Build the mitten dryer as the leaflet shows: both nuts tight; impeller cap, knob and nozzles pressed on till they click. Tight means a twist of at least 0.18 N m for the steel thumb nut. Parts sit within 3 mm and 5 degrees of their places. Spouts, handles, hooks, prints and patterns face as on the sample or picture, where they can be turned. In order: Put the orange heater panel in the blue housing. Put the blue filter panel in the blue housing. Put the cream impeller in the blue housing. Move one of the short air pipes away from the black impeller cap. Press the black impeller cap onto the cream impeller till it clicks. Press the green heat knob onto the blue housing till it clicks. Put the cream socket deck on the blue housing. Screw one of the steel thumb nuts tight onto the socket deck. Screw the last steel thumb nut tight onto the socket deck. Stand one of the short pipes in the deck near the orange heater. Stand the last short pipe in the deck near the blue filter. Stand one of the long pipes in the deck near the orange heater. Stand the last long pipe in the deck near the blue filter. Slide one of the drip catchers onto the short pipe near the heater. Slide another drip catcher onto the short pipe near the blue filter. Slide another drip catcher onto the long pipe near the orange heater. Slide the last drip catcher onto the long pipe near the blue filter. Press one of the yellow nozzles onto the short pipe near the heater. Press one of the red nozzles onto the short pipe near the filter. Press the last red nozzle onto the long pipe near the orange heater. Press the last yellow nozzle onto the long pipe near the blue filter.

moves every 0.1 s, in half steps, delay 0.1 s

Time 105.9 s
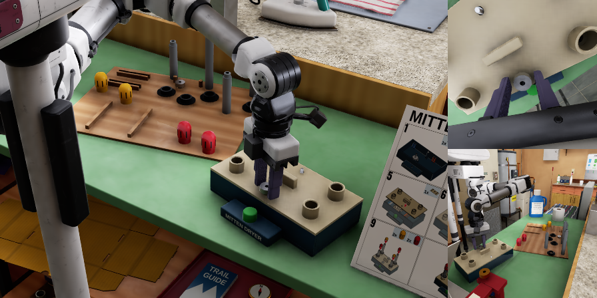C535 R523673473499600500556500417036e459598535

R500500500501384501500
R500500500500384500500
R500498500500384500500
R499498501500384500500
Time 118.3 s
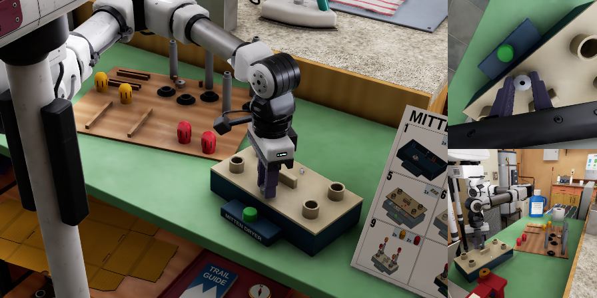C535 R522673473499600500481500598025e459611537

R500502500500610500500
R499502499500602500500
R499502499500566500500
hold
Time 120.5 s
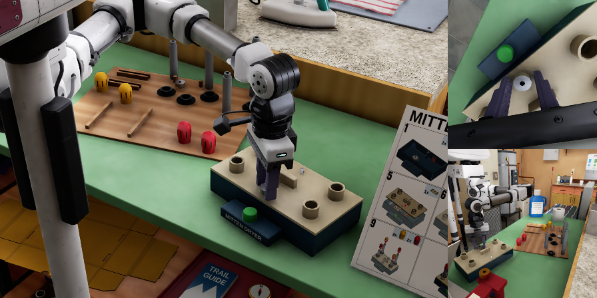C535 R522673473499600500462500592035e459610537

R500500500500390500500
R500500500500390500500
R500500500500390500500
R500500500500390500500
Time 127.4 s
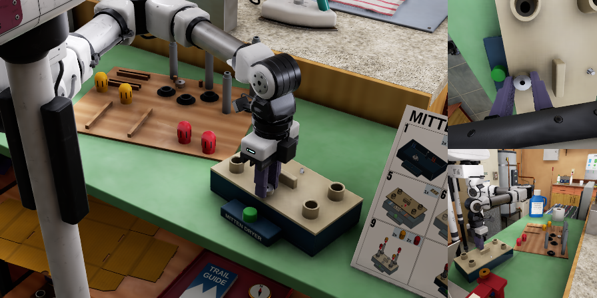C535 R522673473499600500563501578025e460612537

hold
hold
hold
hold
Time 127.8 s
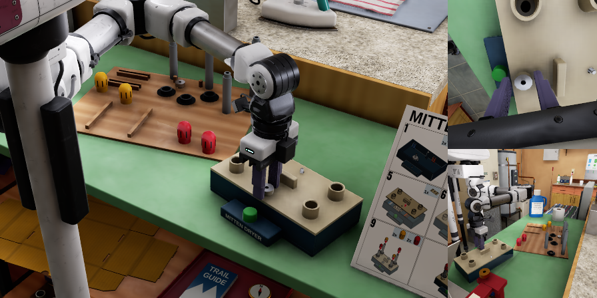C535 R522673473499600500564501577035e459613537

R500500500500494500500
R500500500501470501500
R500500500501444501500
R500500500500430500500
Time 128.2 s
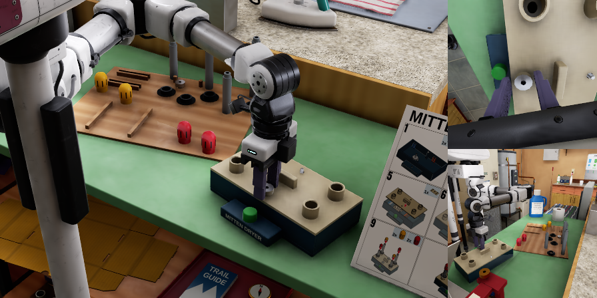C535 R522673473499600500552500585035e459612537

R500500500500432500500
R500500500500456500500
hold
hold
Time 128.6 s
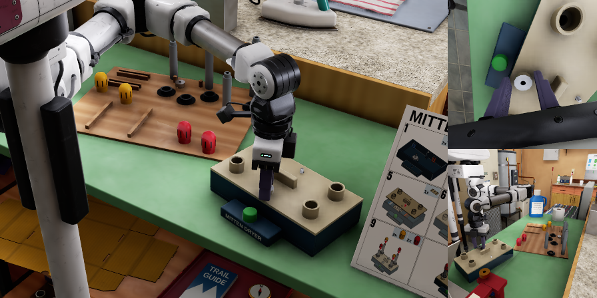C535 R522673473499600500516500599035e460611537

hold
R500500500500500500465
hold
hold
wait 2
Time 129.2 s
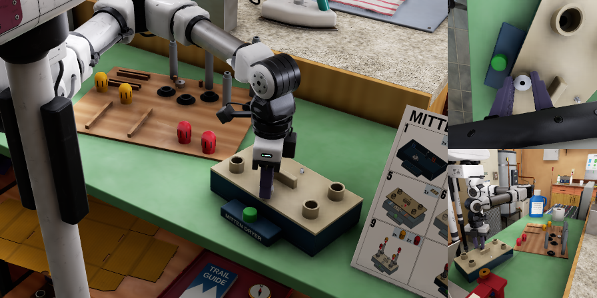C535 R522673473499600500516500599025e459611537

hold
R500500500500520500500
R500500500499554501500e499512501
R500500500499562501500
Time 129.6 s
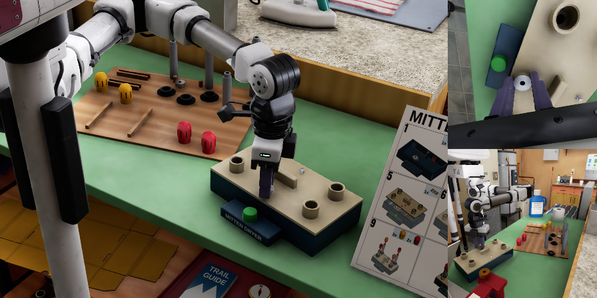C535 R522673473499600500525500597025e459611537

R500500497499536499500
hold
R500500497500504500500
hold
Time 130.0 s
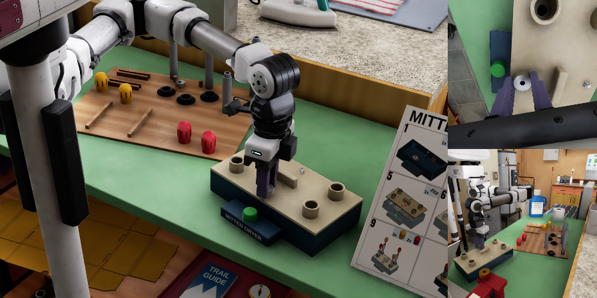C535 R522673473499600500545501589025e459613537

hold
R499500499500504500516
hold
hold
hold
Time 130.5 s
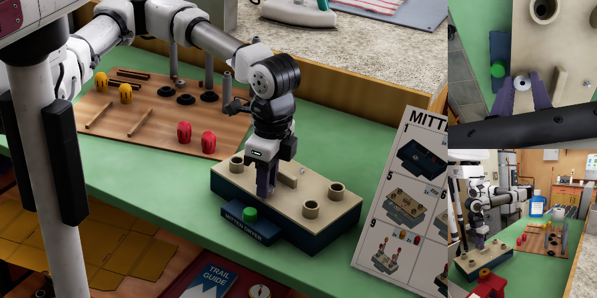C535 R522673473499600500546500589025e459613537

hold
hold
R501492501
R501476501
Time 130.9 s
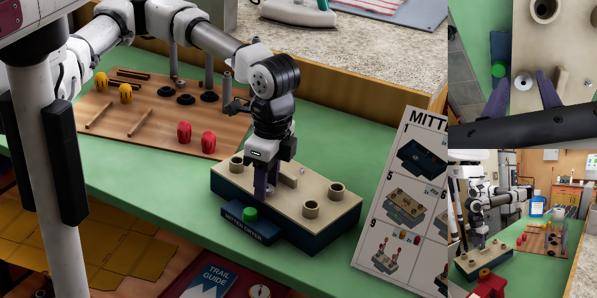C535 R522673473499600500547501588041e459613537

R495462517500494500500
R483458546500484500500
R472464574500468500500
R466474593500448500500
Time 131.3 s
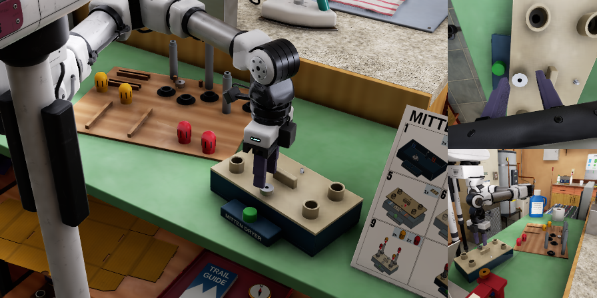C535 R521667477499600500543501590041e455610539

R464484599500434500500
R465490600500428500500
R464494599500428500500
R464494599500428500500
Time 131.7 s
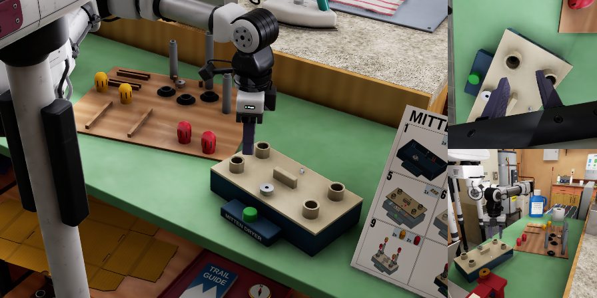C535 R514663497499600499501501600041e436607542

R464494599500428500500
R465494597501430501500
R465496597501430501500
R464496599503428500500
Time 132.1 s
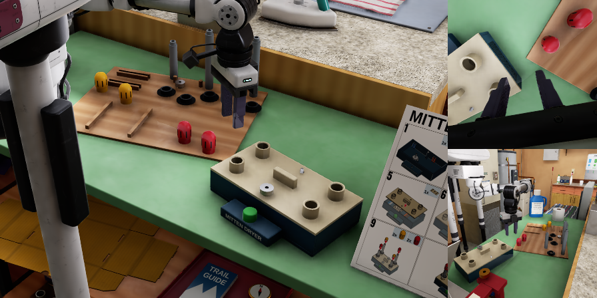C535 R506661517499600499451501587041e420606542

R464496599501428499500
R464494599500430500500
R464494599500430500500
R462494597501428501500
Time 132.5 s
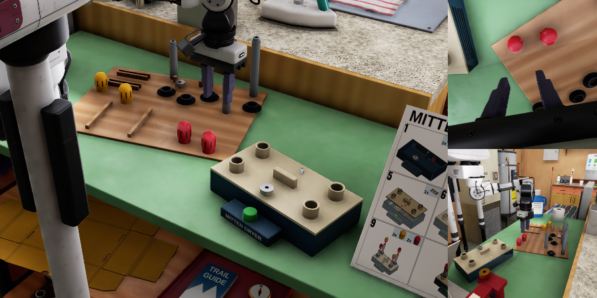C535 R499660537500600499414501552041e408604541

R463494596500428500500
R463494596500430500500
R464496599500430500500
R464496599501430501500
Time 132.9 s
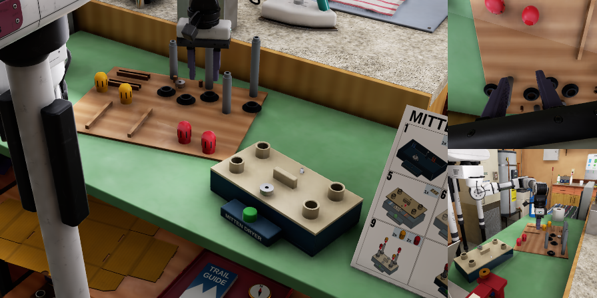C535 R491659558500600499400500502041e403603539

R465498597501428501500
R463500596500428500500
R465510594501430499500
R464526591503430500500
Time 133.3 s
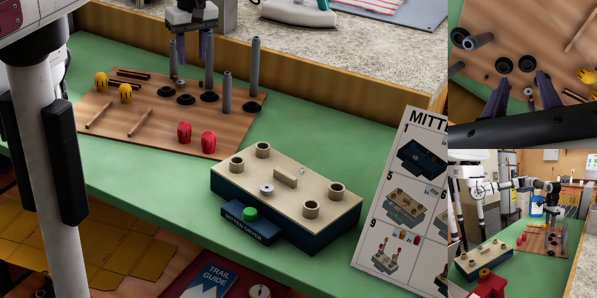C535 R484658578500600498412500452041e403602539

R469548580501436501500
R477570565500446500500
R484578545500462500500
R491566522501482501500
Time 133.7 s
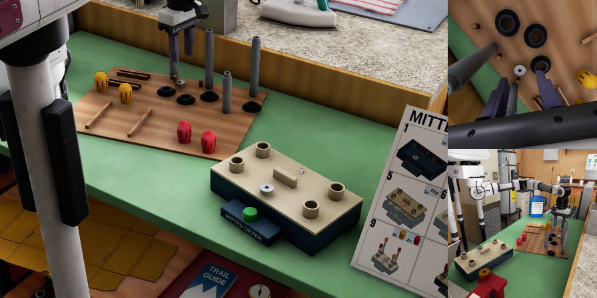C535 R478667595501600499443499418041e406607540

R498540506503496500500
R500518500
hold
R500500500500500500500
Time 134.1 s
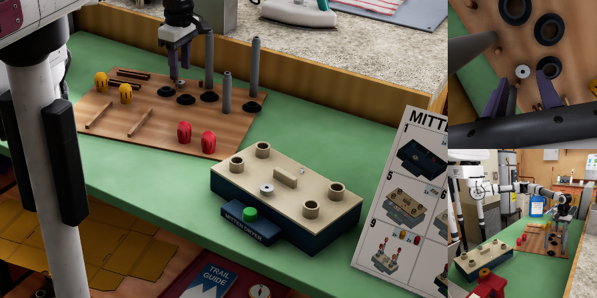C535 R477677598501600499450500413041e406612541

hold
R500508500
R500524500
R500538500
R500544500
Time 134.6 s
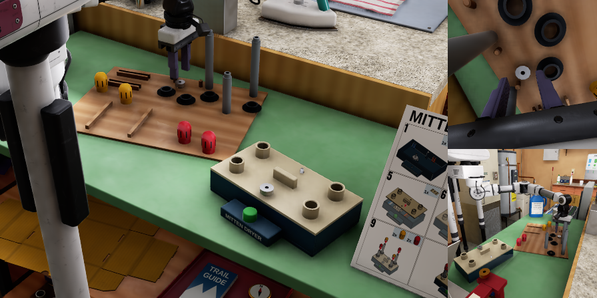C535 R477679598501600499450500413041e407613541

R500534500
R499516499
hold
R500500500
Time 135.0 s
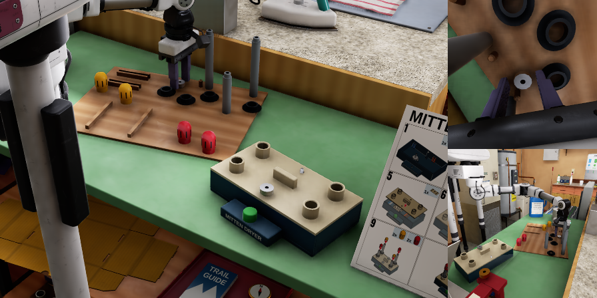C535 R477685598501600499450500413041e407616541

hold
R501500499500500500460
hold
R500500500
hold
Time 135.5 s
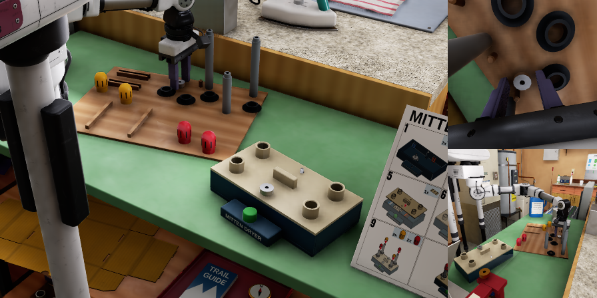C535 R477685598501600499450500413041e407616541

hold
hold
R500492500
R500476500
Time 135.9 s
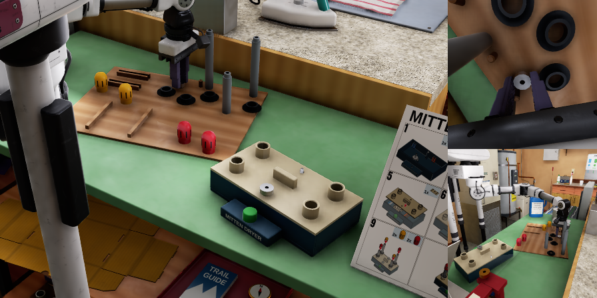C535 R477685598501600499450500413025e407616541

R503448497500492500500
R506422490500480500500
R517408475500462500500
R527410454500446500500
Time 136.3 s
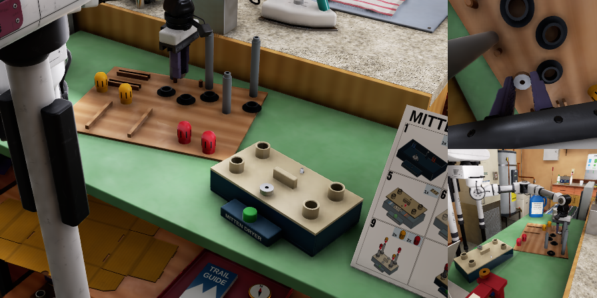C535 R477676597501600499456500410025e406611541

R540424437499436501500
R548444422499432501500
R555466410499432499500
R557482406499430499500
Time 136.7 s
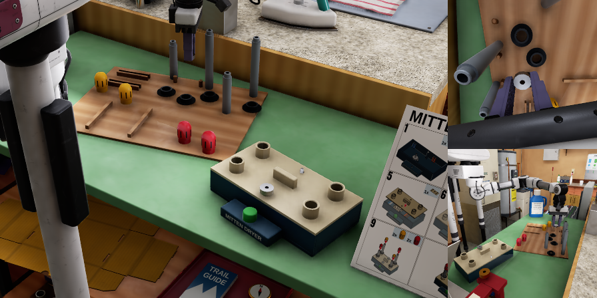C535 R485660585500600499497499400025e406601540

R558490404499430499500
R559496406500430500500
R559498403500432500500
R559498403500432500500
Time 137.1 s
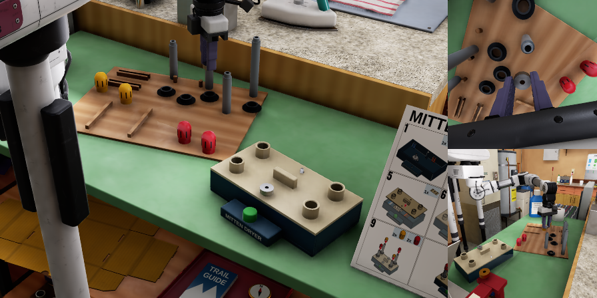C535 R496658565500600499545499411025e410595539

R558496404499430499500
R558496404499430499500
R558498404500430500500e552490501
R559498403500432500500e557506505
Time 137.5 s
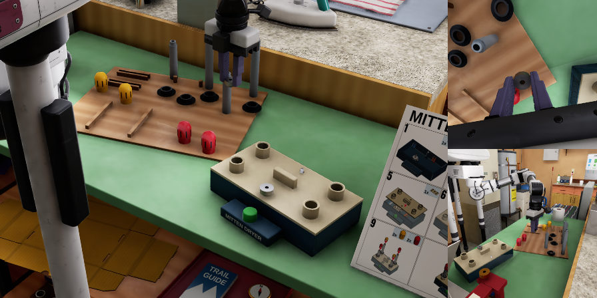C535 R508657545500600499582500442025e419589538

R561498404499432499500
R559496403499430499500e566496497
R558496404500430500500e572506497
R558498404500430500500
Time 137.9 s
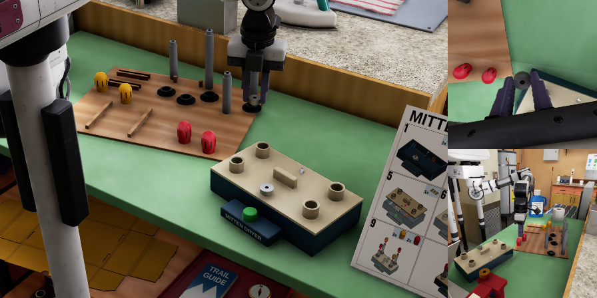C535 R520657525500600499599500488025e432589539

R558500404499432501500
R558504404500432500500e583508485
R555516407500438500500e583522485
R551530415499450499500e578520481
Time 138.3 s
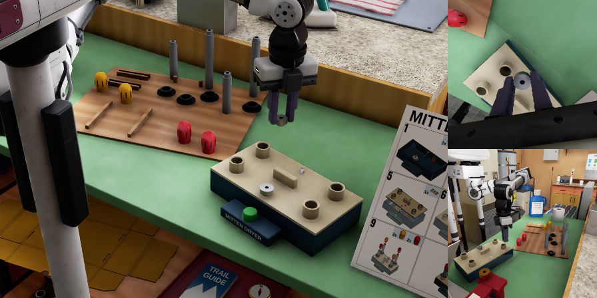C535 R532657505499600500593501536025e448589536

R540538434500468500500
R523540462500484500500
R509530484
R503514497
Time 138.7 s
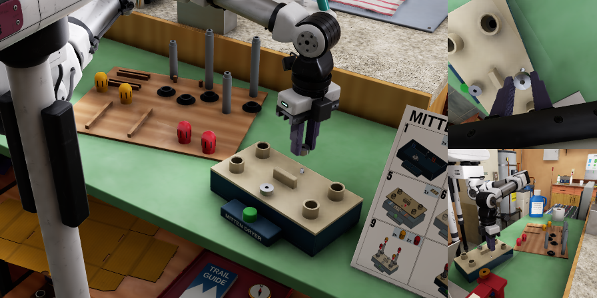C535 R541664491499600500581501558025e462592532

hold
R500500500
hold
R499504501500494500500
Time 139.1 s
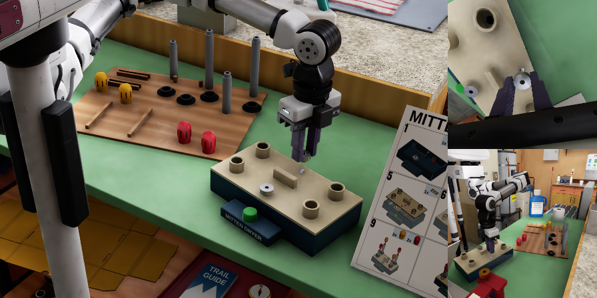C535 R541666490499600499581501559025e463593532

R499512501500482500500
R500518500500474500500
R500522500500476500500
R500522500500484500500
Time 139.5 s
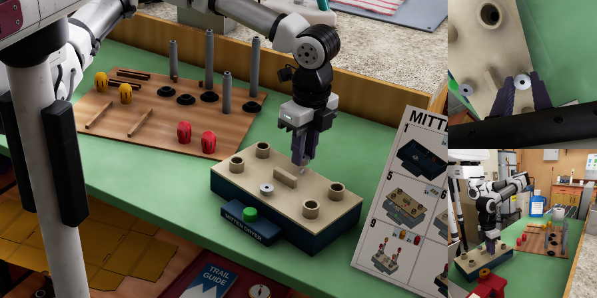C535 R541668490499600499573501569025e463593532

R500520500
R500516500500522500500
R500508500500566500500
R501504501499598499500
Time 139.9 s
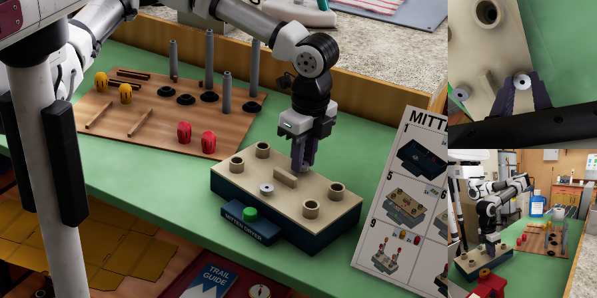C535 R541672490499600499577501564025e464595532

R501504501499610499500
R501504501500610500500
R500502500500610500500
R500502500500612500500e495526509
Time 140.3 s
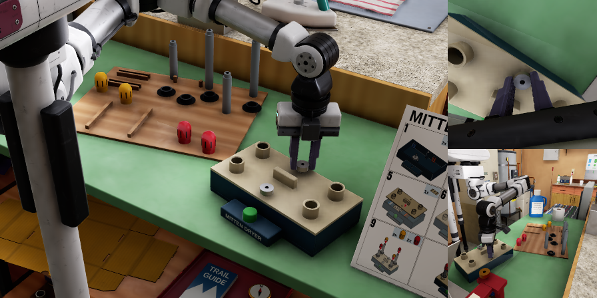C535 R541672491499600499600501493025e463598533

R500502500500612500500
R500502500500612500500
R500502500499610499500
R500502500499610499500
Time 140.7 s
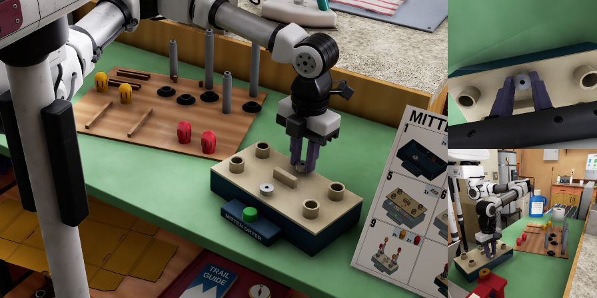C535 R541672491499600500565500424025e463603535

R500502500500610500500
R500502500500612500500
R500502500500612500500
R500502500500612500500e500520503
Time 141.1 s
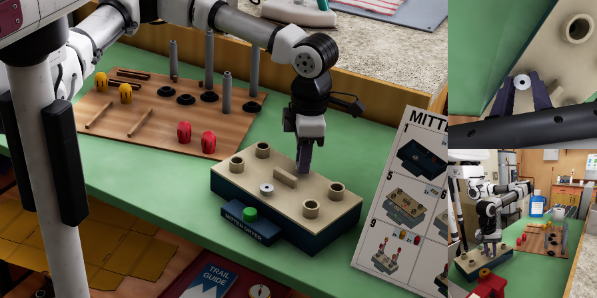C535 R541672491500600500492500400025e463605535

R500502500500610500500
R500502500500610500500
R500502500500610500500
R500502500500612500500
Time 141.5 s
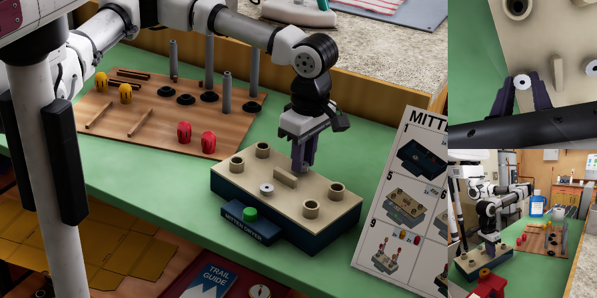C535 R541672491500600500424500435025e463608536

R500502500500612500500
R500502500500610500500e503516500
R500502500500610500500
R500502500500610500500
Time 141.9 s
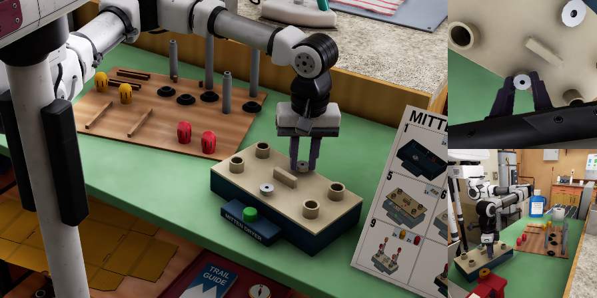C535 R541672491500600499400500508025e463610536

R500502500500612500500
R501502501500612500500
R501502501500610500500e499512501
R501502501500610500500
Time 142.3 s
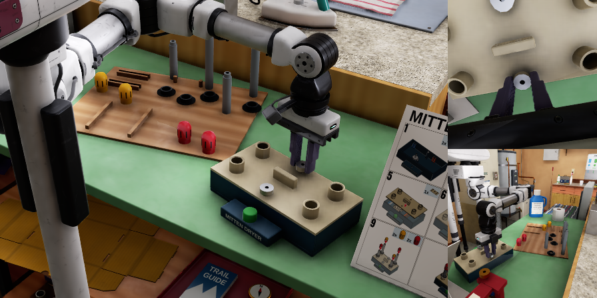C535 R541672491500600499436500576025e463612536

R500502500500610500500
R500502500500610500500
R500502500500610500500
R500502500500588500500
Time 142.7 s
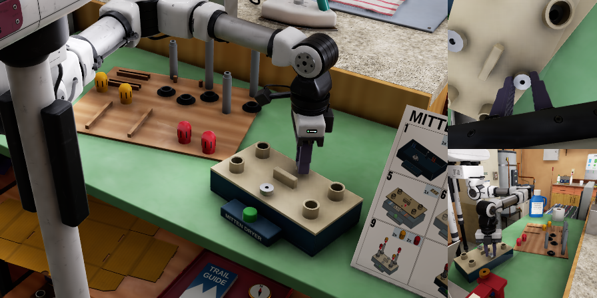C535 R541672491499600499508501600025e463613536

R500502500500546500500
hold
hold
R500502500500500500511
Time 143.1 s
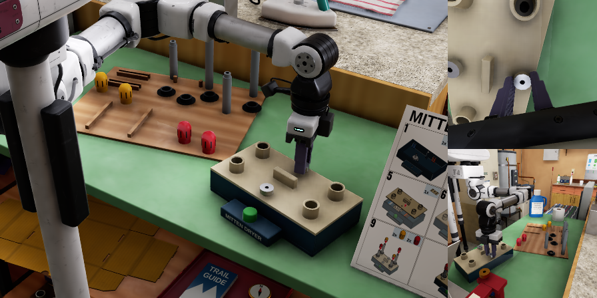C535 R541672491499600499538501593025e463613536

hold
hold
hold
R500498500500492500500
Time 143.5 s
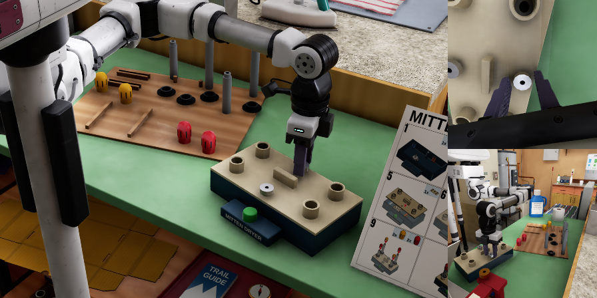C535 R541672491499600499538501593036e463613536

R501498501500456500500e500502500
R501500501500416500500
R500500500500396500500
R500500500500392500500
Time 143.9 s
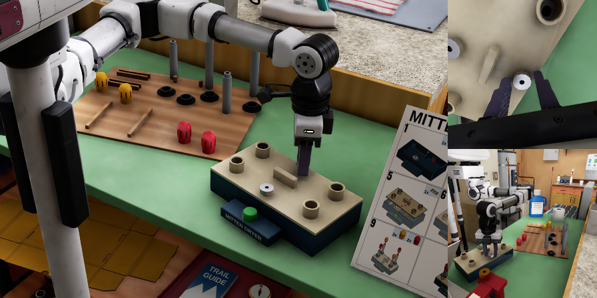C535 R541672491499600499499501600036e463614536

R500500500500390500500
R500500500500390500500
R500500500500390500500
R500500500500392500500
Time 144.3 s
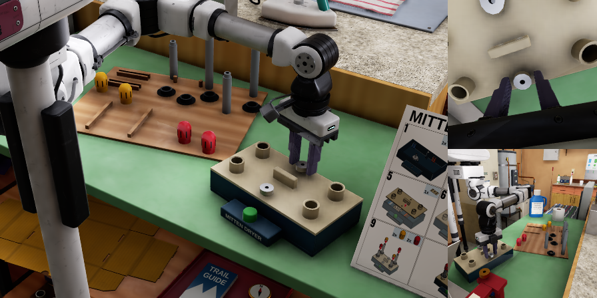C535 R541672491500600499429500570036e463612536

R500500500500392500500
R500500500500392500500
R500500500500390500500
R500500500500390500500e500498500
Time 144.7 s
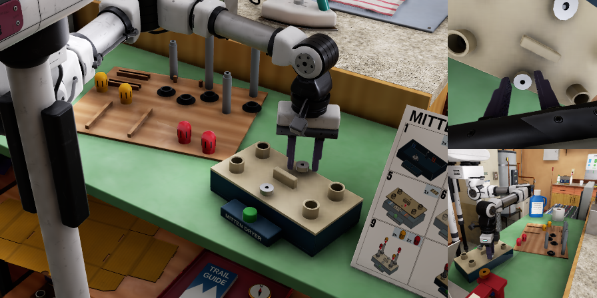C535 R541672491500600500400500501036e463610536

R500500500500390500500
R500500500500392500500
R499500499500392500500
R500498500500390500500
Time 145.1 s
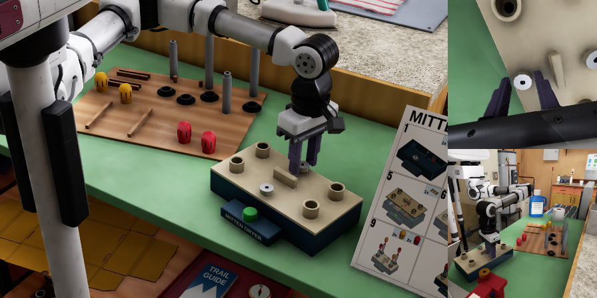C535 R541672491499600499429499430036e463609535

R500498500500390500500
R500500500500392500500
R500500500500392500500
R500500500500390500500
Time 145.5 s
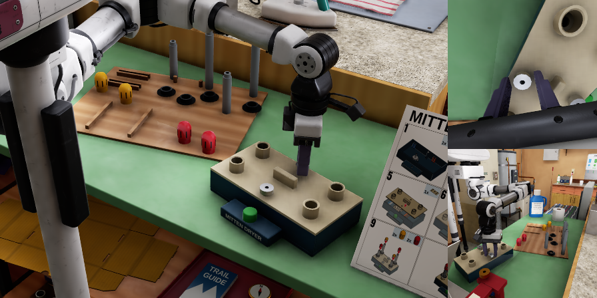C535 R541672491499600499499499400036e463606535

R500500500500390500500
R500500500500392500500
R499500501500392500500
R500500500500392500500
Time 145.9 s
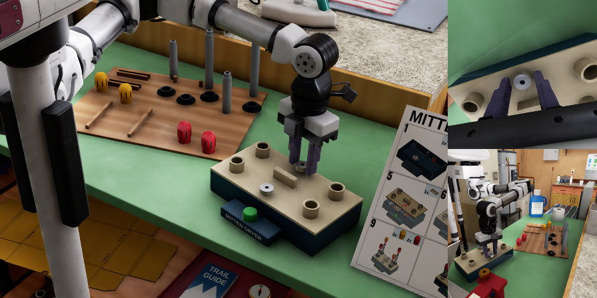C535 R541672491499600499570500428036e463603535

R500500500500390500500
R500500500500390500500
R500498500500392500500
R500498500500392500500
